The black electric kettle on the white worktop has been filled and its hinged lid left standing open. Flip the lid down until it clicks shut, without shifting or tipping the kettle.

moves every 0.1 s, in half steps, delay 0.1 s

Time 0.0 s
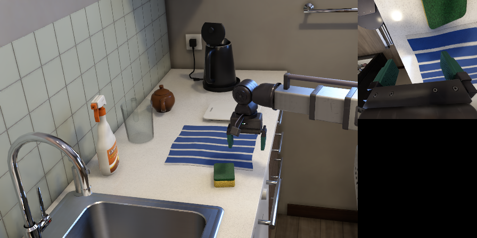C526 R540683569500600500404500529094e561634555

hold
R500496500
R500486500e500486500
R500470500e500470500
R500456500e500458500
R500444500e500452500
R500438500e500450500
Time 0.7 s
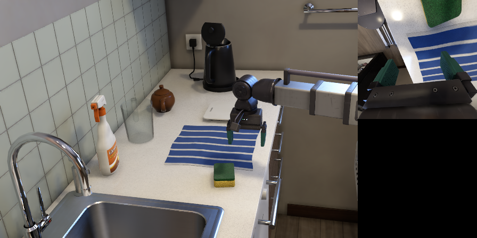C526 R540676569500600500404500529094e561626555

R500438500e500452500
R500438500e500452500
R500438500e500452500
R500438500e500452500
R500440500e500452500
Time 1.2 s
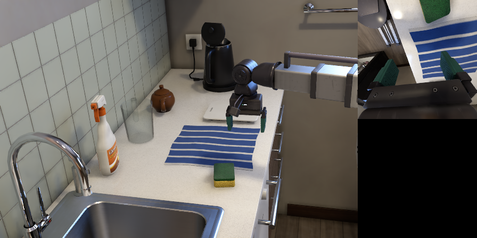C526 R540664569500600500404500529094e561614555

R500438500e500452500
R500438500e500452500
R500444500e500452500
R500458500e500458500
R500476500e500476500
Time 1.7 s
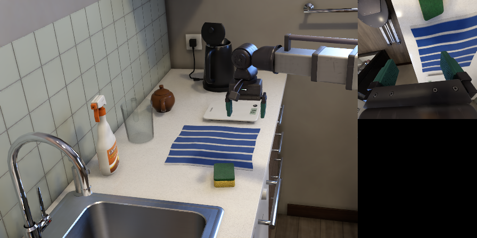C526 R540651569500600500404500529094e561602555

hold
hold
R490500510499504506460
R479500522499508514460
R466498538497512524460
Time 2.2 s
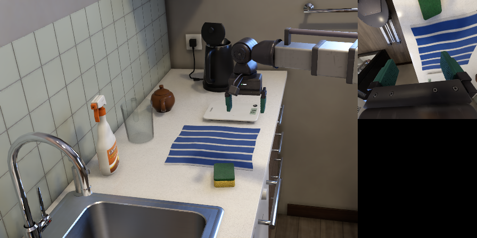C526 R539649570497600500405498530094e561601557

R456494548496516530460
R449490561495522536460
R448484569497526538460
R450480576496528540460
R452474580496528542460
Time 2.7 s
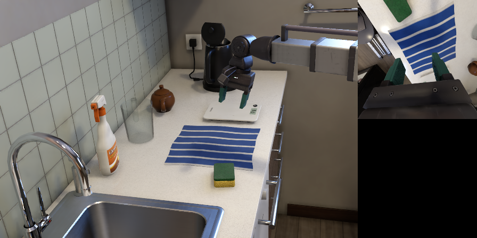C526 R528647584471596499415474546052e562601570

R456472587496530542460
R462468592498532542462
R467464595498532542500
R473460599498534542500
R482456602496534540500
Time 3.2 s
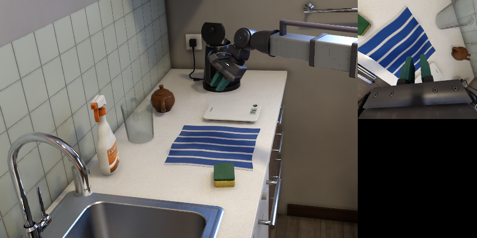C526 R518640605441580508443451566007e565601586

R487454606496534540500
R495456601497532538500
R500458592498530532500
R504466572499524526500
R504476552499518518500
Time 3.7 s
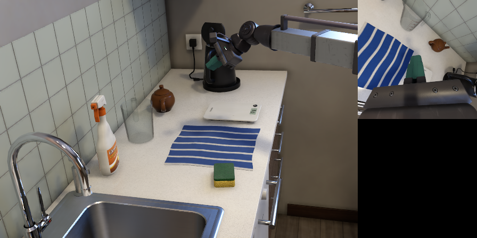C526 R516630629424560524479442578000e570600599

R505488527500510512500
R502494511
hold
hold
hold
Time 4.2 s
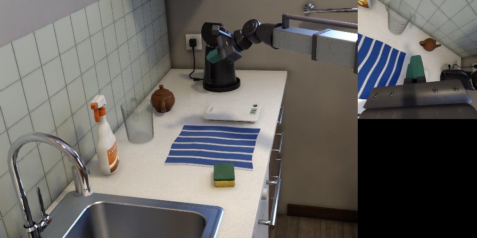C526 R516627634421554529488441580000e571601601

R500500500 B502500500
B510500500
B521500500
B533500500
B543500500
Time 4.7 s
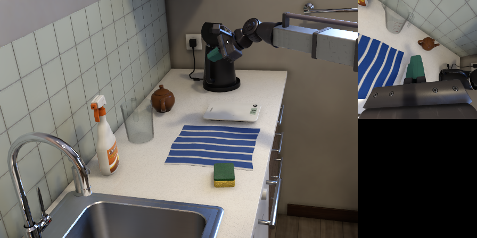C526 R519627642421554529488441579000e573601609

B551500500
B558500500
B563500500
B567500500
B569500500
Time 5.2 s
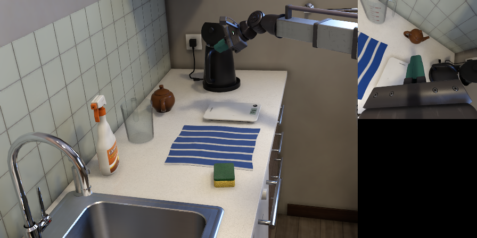C526 R528627672421554529488441580000e582601638

B569500500
B566500500
B561500500
B556500500
B549500500
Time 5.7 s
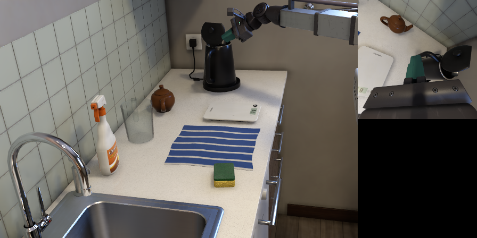C526 R537628704421554528488441580000e592601671

B539500499
B529500500
B518500500
hold
hold
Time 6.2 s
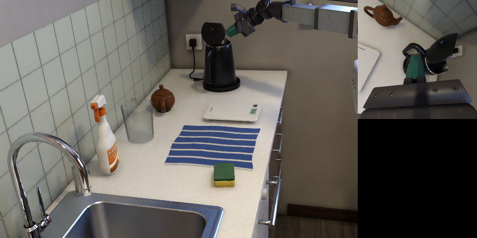C526 R542628718421554528488441580000e596601684

hold
hold
hold
hold
hold
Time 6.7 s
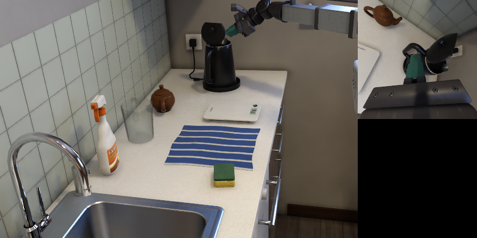C526 R541627717421554529488441580000e596601684

R484500507
R468500518
R451498531
R449498543500500502500
R463498554
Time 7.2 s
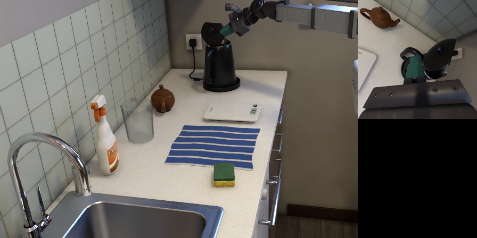C526 R533627723421554528488441580000e588601690

R484500560
R507498558
R522500555
R528512556498500491500
R529526561493500482500
